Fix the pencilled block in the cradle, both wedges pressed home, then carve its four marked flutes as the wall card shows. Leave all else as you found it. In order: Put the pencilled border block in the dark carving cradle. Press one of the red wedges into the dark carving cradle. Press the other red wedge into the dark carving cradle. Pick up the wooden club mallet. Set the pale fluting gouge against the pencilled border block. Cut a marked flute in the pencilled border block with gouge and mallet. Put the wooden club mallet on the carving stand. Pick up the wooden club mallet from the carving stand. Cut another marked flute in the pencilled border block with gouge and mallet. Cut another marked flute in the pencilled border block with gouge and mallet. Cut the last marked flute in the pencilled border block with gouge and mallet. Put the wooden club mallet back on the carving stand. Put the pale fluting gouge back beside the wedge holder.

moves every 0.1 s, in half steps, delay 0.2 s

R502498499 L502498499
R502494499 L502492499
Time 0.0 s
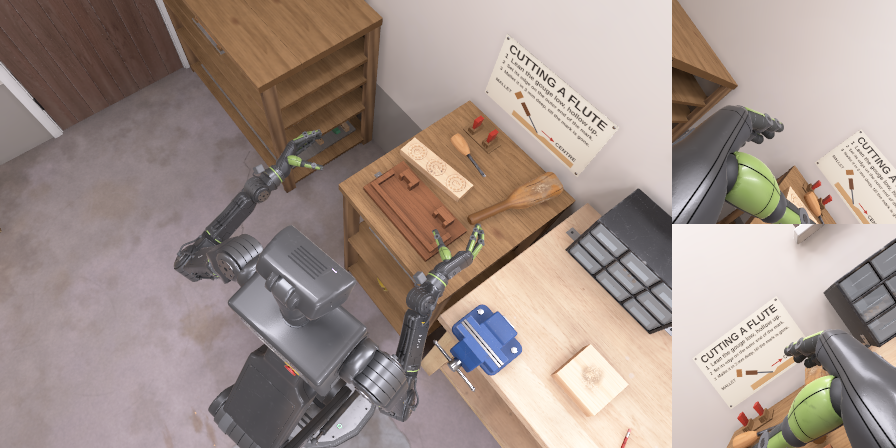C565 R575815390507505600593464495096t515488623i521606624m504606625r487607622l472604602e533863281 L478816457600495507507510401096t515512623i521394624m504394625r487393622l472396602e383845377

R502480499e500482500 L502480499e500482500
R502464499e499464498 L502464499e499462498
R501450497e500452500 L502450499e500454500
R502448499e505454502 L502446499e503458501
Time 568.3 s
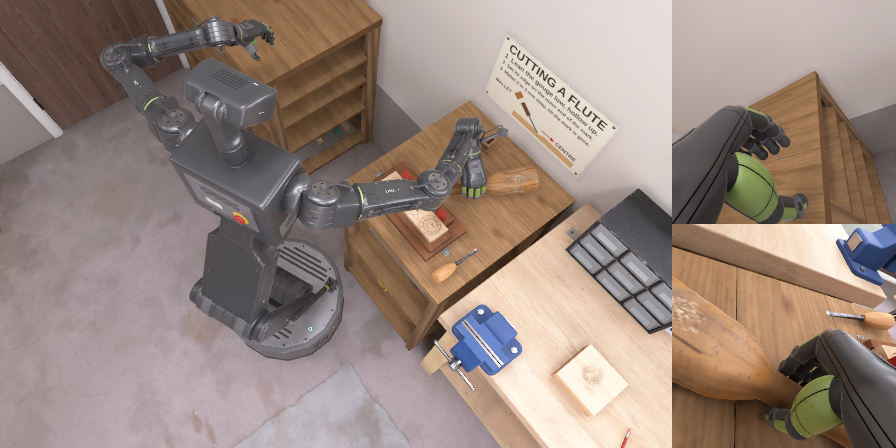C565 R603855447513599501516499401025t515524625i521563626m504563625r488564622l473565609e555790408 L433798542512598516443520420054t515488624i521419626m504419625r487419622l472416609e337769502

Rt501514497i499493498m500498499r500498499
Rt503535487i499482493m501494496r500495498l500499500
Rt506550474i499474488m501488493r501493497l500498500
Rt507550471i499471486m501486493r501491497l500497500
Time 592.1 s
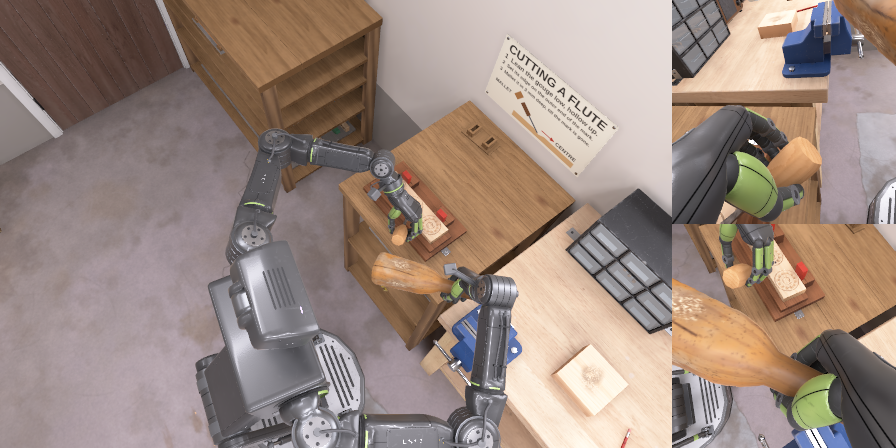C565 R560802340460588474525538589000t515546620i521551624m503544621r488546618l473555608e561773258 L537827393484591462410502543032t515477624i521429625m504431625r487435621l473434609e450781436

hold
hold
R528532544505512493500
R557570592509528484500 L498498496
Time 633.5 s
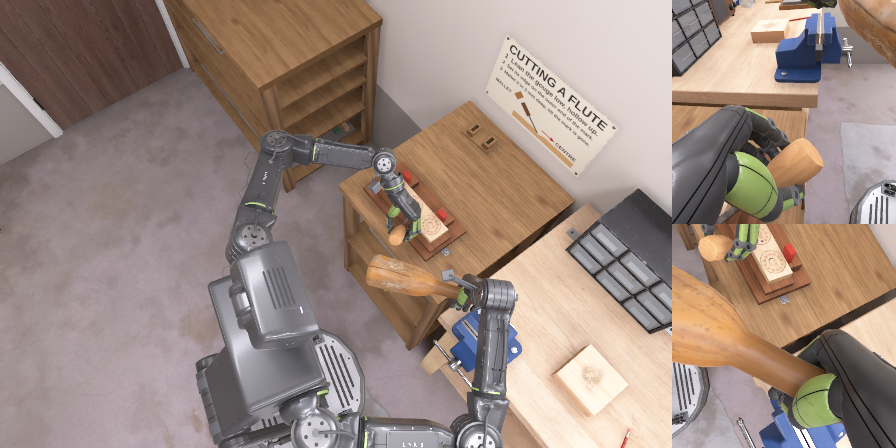C565 R566804335472591469529539587000t513547620i521543623m504545622r488546618l473547608e562770254 L536828393479586454411503546032t515478624i522430625m504431625r488435622l473434609e451782436

R517522536502520495500
R536550579501540486500 L498498496
R544566603502548483500
R536552587504538486500 L500500500
R487478480505492509500 L498496496500500500500
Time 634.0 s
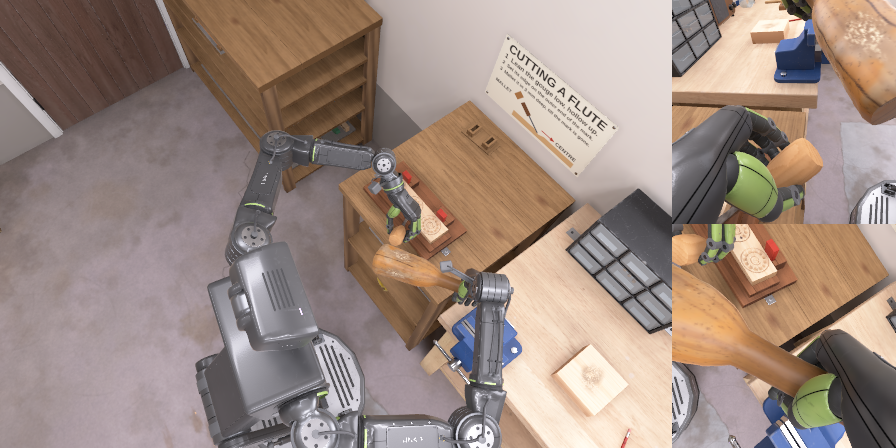C565 R569810343474593472544537582000t513547620i521543623m504545622r488546618l473547608e561771261 L536827392479586454411503546032t515478624i522430625m504431625r488435622l473434609e451782436

R443406374504454529500i497473480 L497494486t510462486
R448412374504460525500i496471478
R471456438505480513500
hold
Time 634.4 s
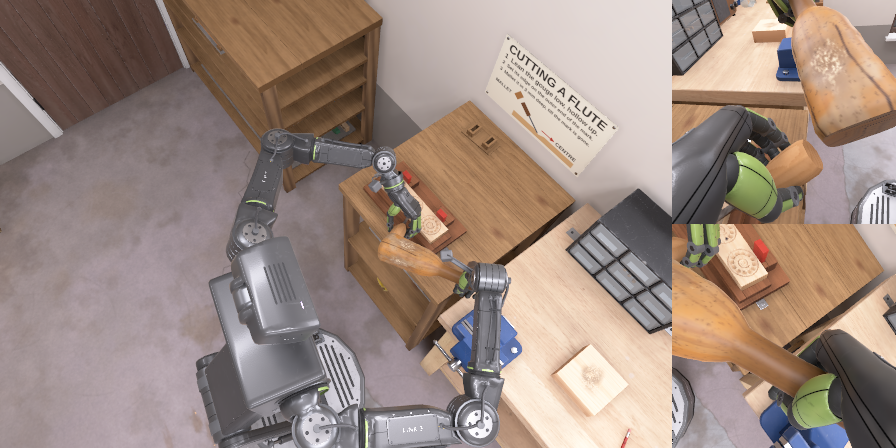C565 R568809342472591471539539583000t514547620i521544623m504545622r488546618l473547608e562771259 L536828394479586454411503546032t514478624i522431625m504431625r488435622l473434609e451782436

Lt503462486i498523493r500502500
hold
hold
Lt502464486r500500499
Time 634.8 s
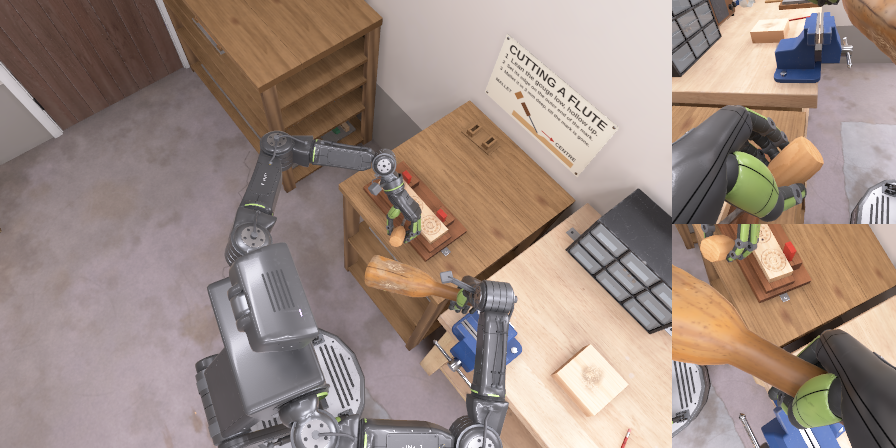C565 R565804334472591469530539587000t513548620i521543622m504545622r488546618l473547608e562770254 L536828392479587454411503546032t517477624i521429625m504432625r488436622l473434609e451783435

R498492492
Lr500502499
R501494497 Lt502464486r501504499
Re501494502
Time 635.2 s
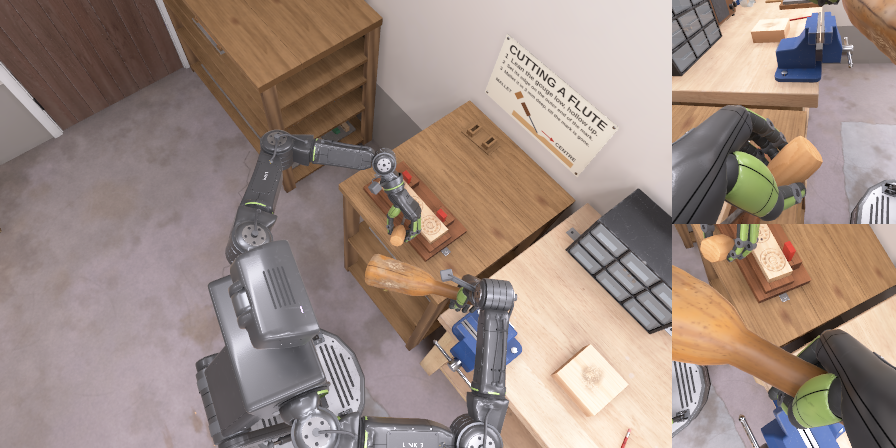C565 R565804334472591469530539587000t513548620i521543622m504545622r488546618l473547608e562770254 L536828392479587454411503546032t517477624i519429625m504431625r487435622l473434609e451782436

hold
hold
Lt501464486i501524492
R502494499504500503500
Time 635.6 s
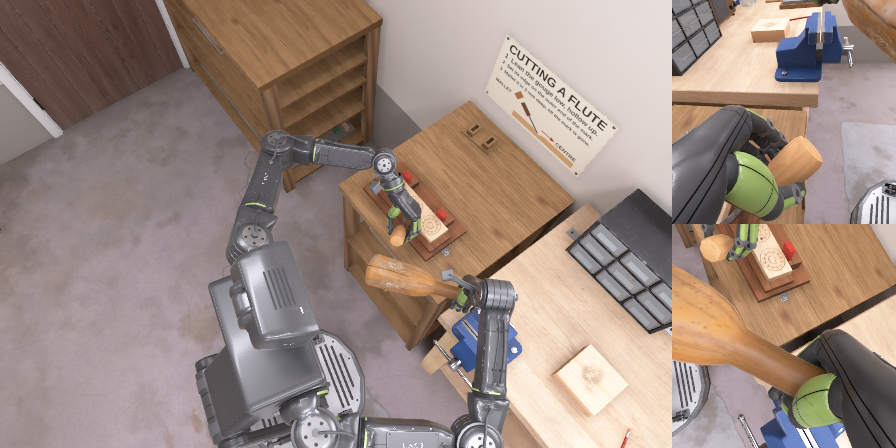C565 R565804334472591468530540587000t513548620i521543622m504545622r488546618l473547608e562769254 L536828393479586454411503546032t517477624i519429625m504431625r488436621l473434609e451783436

R509492504502500499500
R521490514500498491500
R535488522498496483500
R546488530497494477500
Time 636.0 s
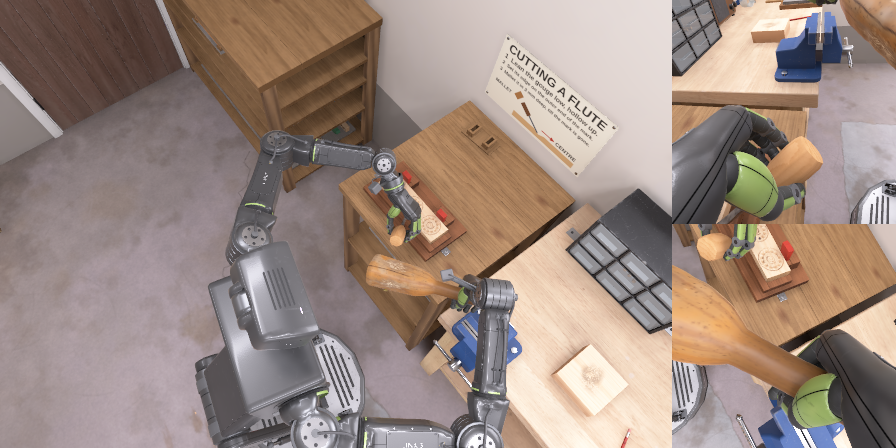C565 R566804334473591468531539587000t513548620i521543622m504545622r488546618l473547608e562768255 L536828393479587454411503546032t516477624i521429625m504431625r488436622l473434609e451783436

R556488536494494472500 Lt500464486r500504499
R558488537494494467500
R559486538495494466500
R560486536495494466500
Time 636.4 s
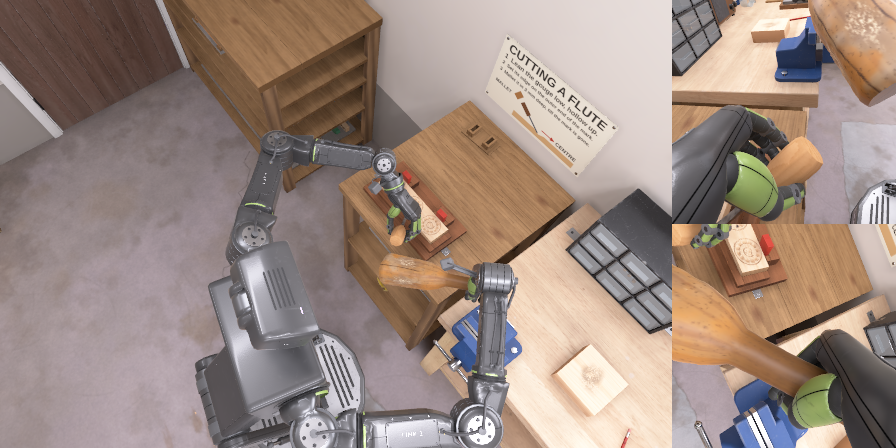C565 R577802341492593463535537586000t513548620i521543622m504545622r488546618l473547608e561764263 L536828393479587454411503546032t516477624i521429625m504431625r488436622l473434609e451783436

R561488538494494467500
R561490538493494465500
R564488538493492463500e485484551
R558492537494492464500
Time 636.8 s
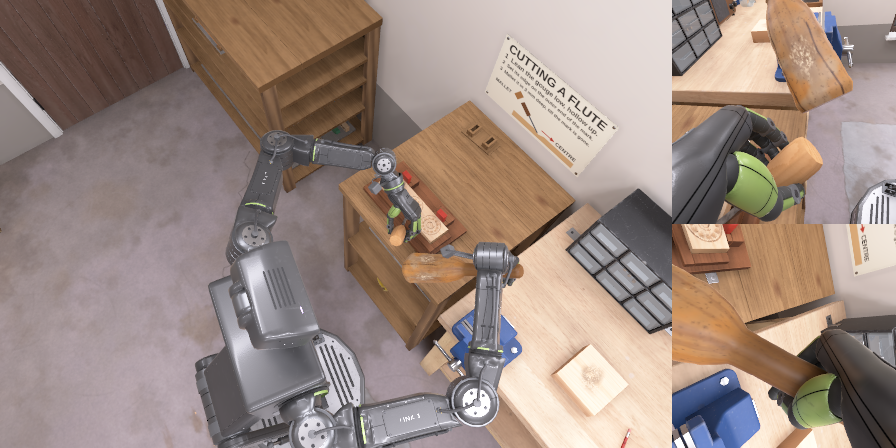C565 R591801349520588457541532585000t513548620i521543622m504545622r488546618l473547608e559760274 L536828393479587454411503546032t515477624i521429625m504431625r488435622l473434609e451783436

R546500530495494469500
R525512521497496477500
R506522511498496483500
R492530507498496488500
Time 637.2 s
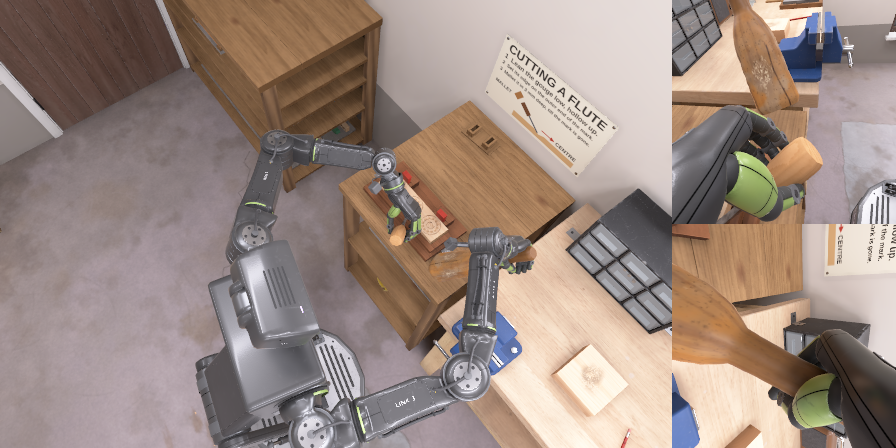C565 R605800358545576453545526586000t513548620i521543622m503545622r488546618l473547608e556758284 L536828393479587454411503546032t515477624i521429625m504431625r488435622l473434609e451783436

R486532503499498489500
R487524500501498493500
R488516499501498497500
R494504497
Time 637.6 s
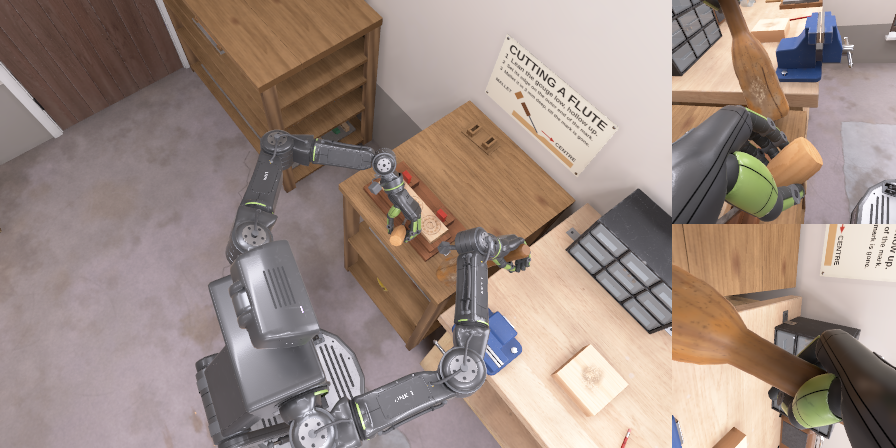C565 R605807360555568452546522586000t513548620i521543622m503545622r488546618l473547608e556762286 L536828393479587455411503546032t515477624i521429625m504431625r488435622l473434609e451783436

hold
hold
R496494497
hold
hold
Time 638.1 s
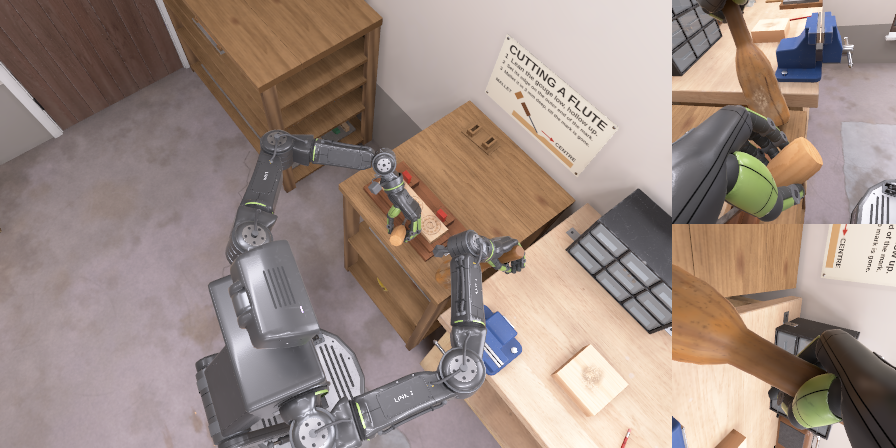C565 R604809361558566453546521586000t513548620i521543622m503545622r488546618l473547608e556763286 L536828393479587454411503546032t515477624i521429625m504431625r488435622l473434609e451783436

R496496502 Lt500464486m501511496
hold
hold
R498494496501500502500
hold
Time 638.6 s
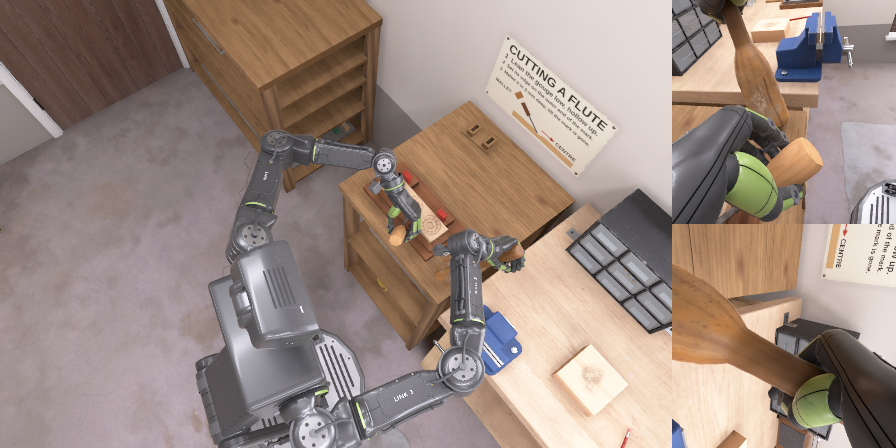C565 R604810361558566453546521586000t513548620i521543622m503545622r488546618l473547608e556764287 L536828393479587454411503546032t514477624i521429625m504431625r488435622l473434609e451783436

R496496497
R493502499
R490508499
R488514499501500506500
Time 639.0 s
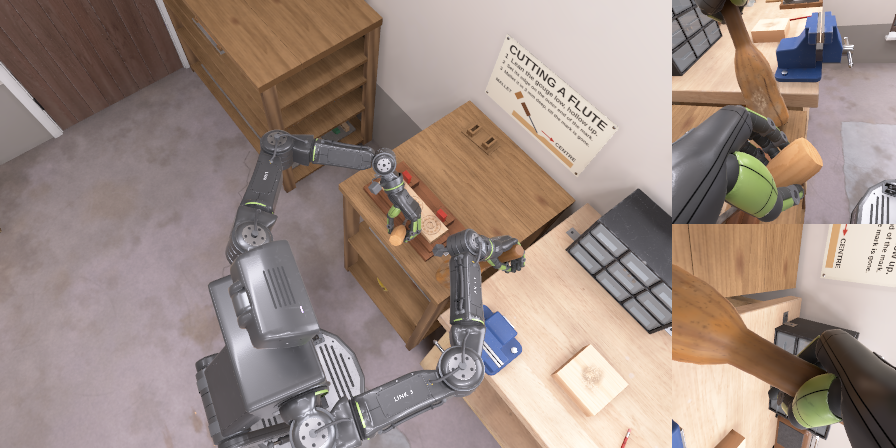C565 R604810361558566452546521586000t513548620i521543622m503545622r488546618l473547608e556764287 L536828393479587454411503546032t514477624i521429625m504431625r488435622l473434609e451783436

R488518499
R489518501
hold
Lt503464487i499522493
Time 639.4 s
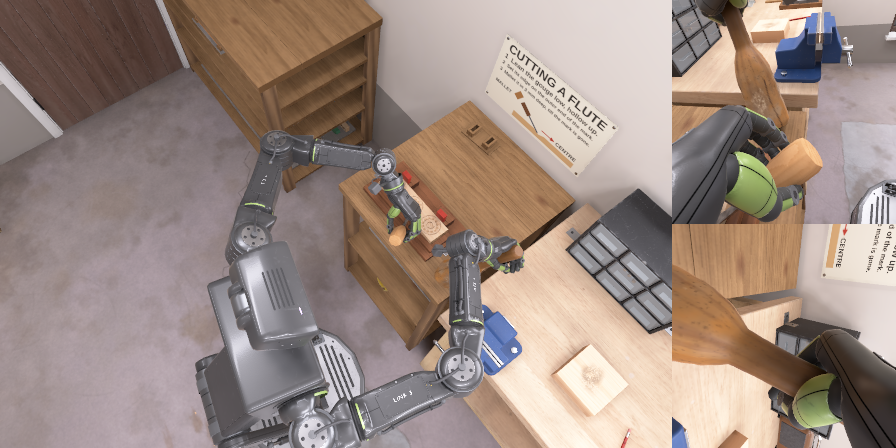C565 R603810361558567453547521586000t513548620i521543622m503545622r488546618l473547608e556764287 L536828392479587455411503546032t513477624i521430625m504431625r488435622l473434609e451783436

hold
hold
R495508498
R498504496496500497500t509525486i497477485m502494496
R498502496t503509497i499492496m501498499
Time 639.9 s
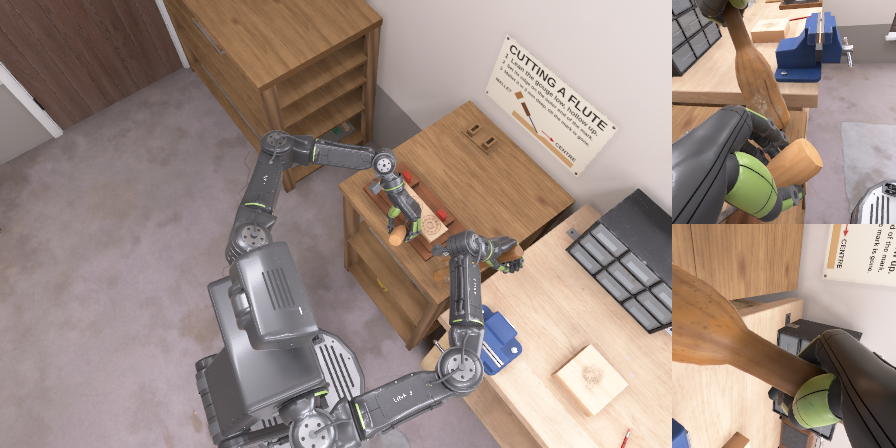C565 R603811361557567453546521586000t513548620i521543622m503545622r488546618l473547608e556765287 L536828392479587454411503546032t514477624i521430625m504431625r488435622l473434609e451783435

Rt500499500i500501500m500501500r500501500l500501500
Rt501497500i501503500m500503500r500504500l499503500
Rt501494501i501504500m500504500r500506500l499505500 Lt504463486
R498500496t501485503i501513501m499511501r499509502l499512501
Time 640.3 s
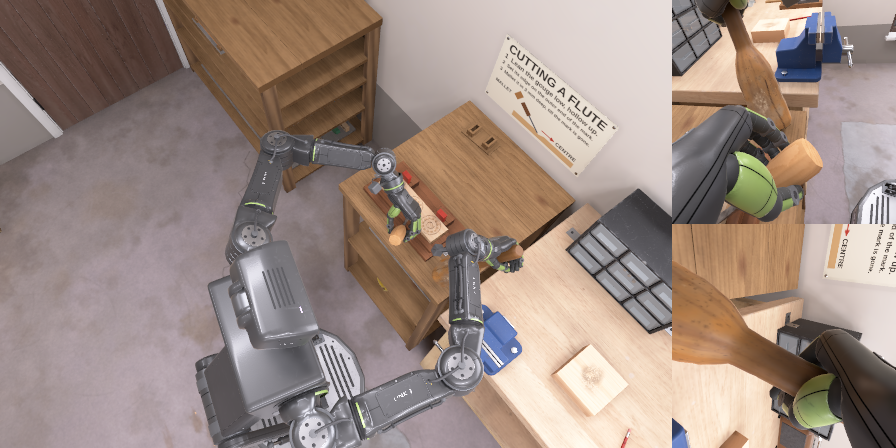C565 R603811361558566452547522586000t512548620i520545623m503547623r488547618l473547608e556764288 L536828393479587454411503546032t513477624i521430625m504431625r488435622l473434609e451783436

Rt502479505i501516502m500512502r500508502l501509501
Rt502473507i501514504m499511504r500508503l500508501
Rt502480505i500507503m501507503l500506500
Rt501497501i499502501r500502501l500501500
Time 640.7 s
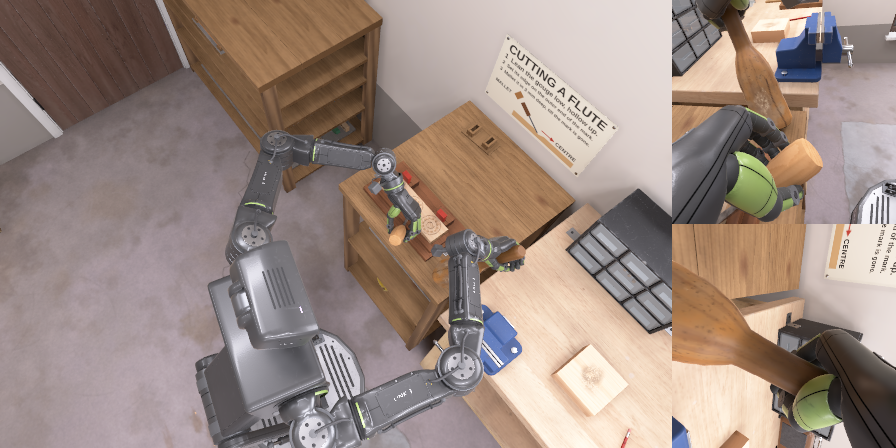C565 R603811361558566452546522586000t513543620i522555623m503554622r488556620l472558609e556765288 L536828393479587454411503546032t514477624i521430625m504431625r488435622l473434609e451783436

Rt501518497i499494498m502498499r500496500
Rt502530492i499488496m501494498l501499500
Rt503535488i499484494m501492497r500496498l501497499
R496498497502498499500t503525491i499487495m500495498r500496499l501495499
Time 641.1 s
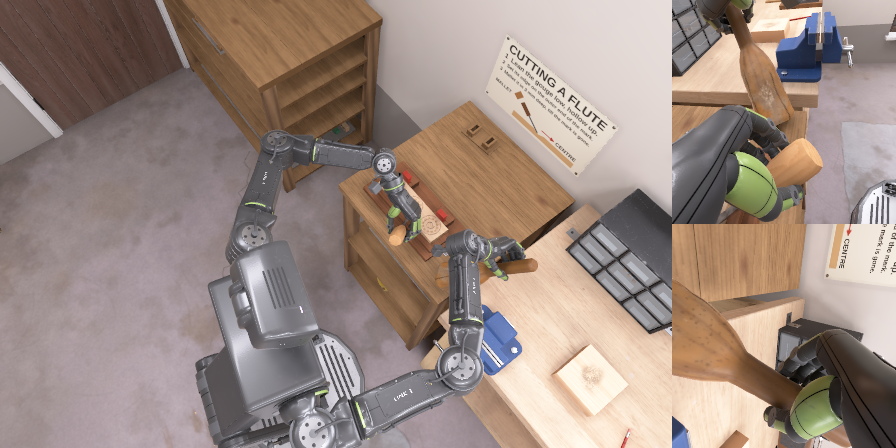C565 R603811361558566452546522586021t515525625i521562626m504560625r488560622l472563609e556765287 L536828393479587454411503546032t514477624i521430625m504431625r488435622l473434609e451783436

R492506498504494498500t500506498i499492497m500498500r500499500l500499500
R487514500507492496500t500499501i499497499m500501501e505504484
R482522501510488497500t500497502i500499500
R480520501510488497500m500501501 Lt505463486
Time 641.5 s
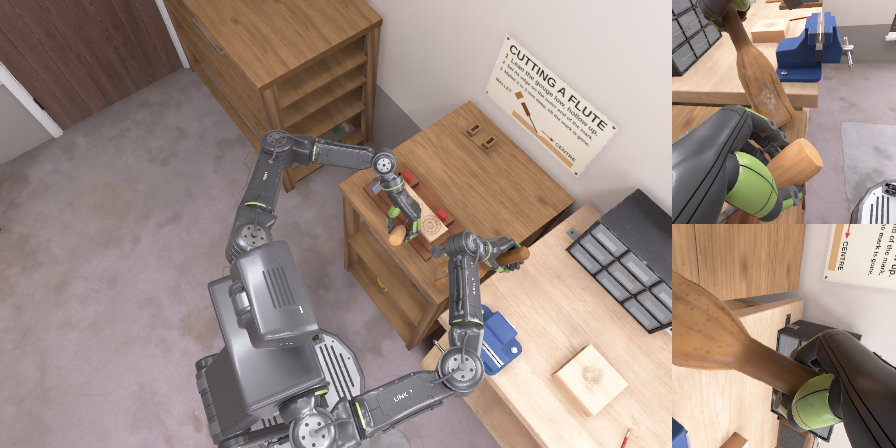C565 R603812361559566454545521587000t516545620i521555623m504554623r488555621l473561609e556765286 L536828393479587454411503546032t514477624i521430625m504431625r488435622l473434609e451783436

R482520501508488498500t501498501i500501501
R487516500508490498500t501498501m500501501r500501501
R490512499506494499500t500498501i500501501l500501500
R492506498504496500500t500498501
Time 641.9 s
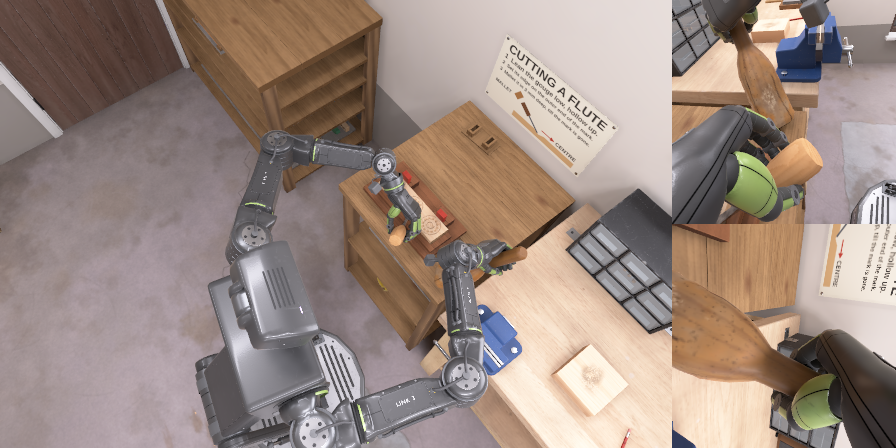C565 R599817363564568463537515592000t515541622i521555624m504555624r488555621l473561609e558767282 L536828393479587454411503546032t514477624i521430625m504431625r488435622l473434609e451783436

hold
R498498496t500499500r500499500
R498498496
Rt500499501
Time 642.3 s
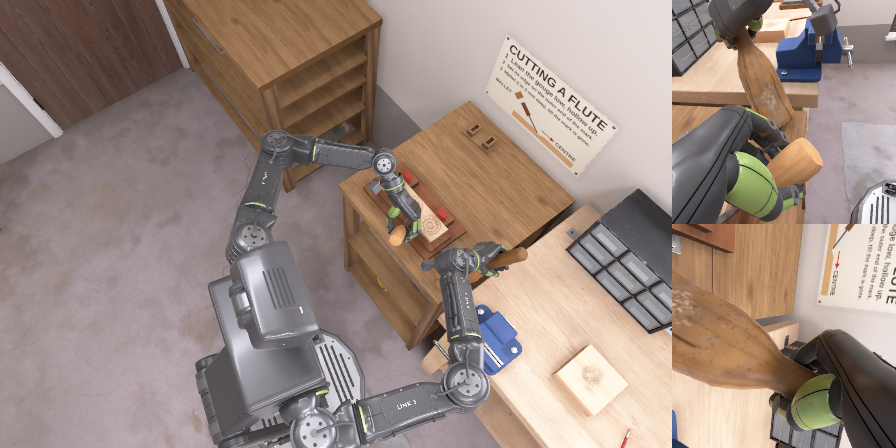C565 R598819363565569468534511593003t515538624i521557625m504555625r488556622l473562609e558768280 L536828393479587454411503546032t515477624i521430625m504431625r488435622l473434609e451783436

Rt500503499i500498499m500499500r500499499
Rt502520492i500489496m500495498r500497499l500499500
Rt505536480i499480491m500490495r500495498l500498500
Rt507541472i498474486m500488494r501494498l500497499
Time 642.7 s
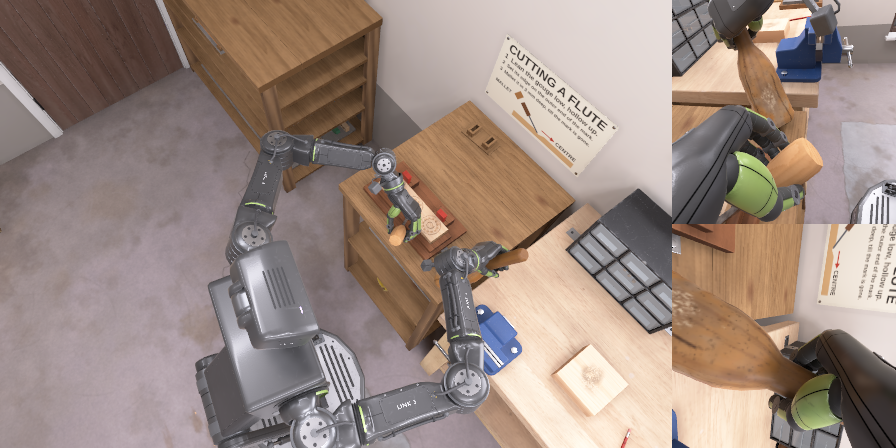C565 R598819363565569468534512593004t515537624i521557625m504555625r488555622l473562609e558769280 L536828393479587454411503546032t515477624i521430625m504431625r488435622l473434609e451783436

Rt506536475l501496499
R499496498500500500500t506533477i499474485m501493496r500497499
Rt506530480i498472485m502494497
Ri498472484r500499500l500498500
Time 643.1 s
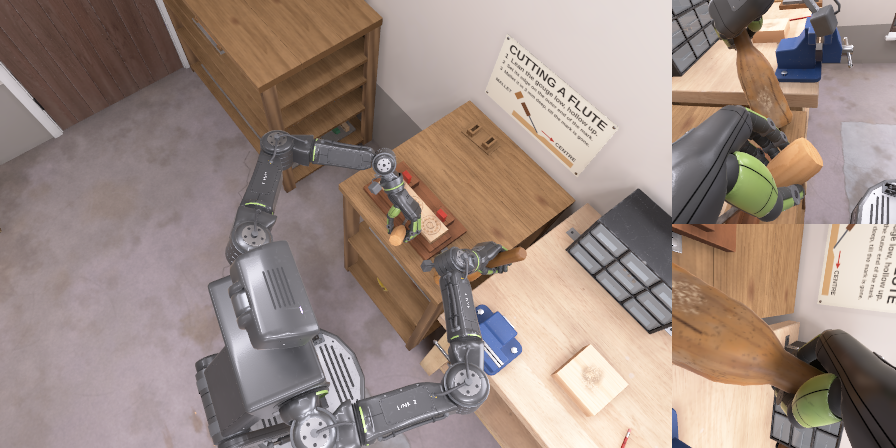C565 R598819363565568468534512593000t515550619i521555624m503547621r489548619l473560608e558769279 L536828393479587454411503546032t515477624i521430625m504431625r488435622l473434609e451783436

Rt506531479r500499500
Ri498471484
R501490497r500498500l500498500
R503480496502502504500t505531479
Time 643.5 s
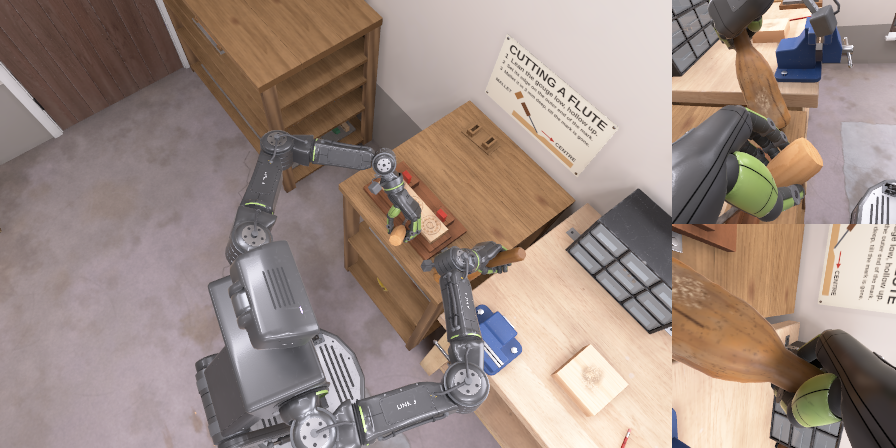C565 R598819363565568467534512593000t516549619i521555624m506547621r488547619l473558608e558769280 L536828393479587454411503546032t515477624i521430625m504431625r488435622l473434609e451783436

R511462494502502508500l501498500
R515448490502504512500t504531480i498470483r501498499
R509444486504504516500t504530480i498471483l500499500
R496448484504504520500m499494496r500499500
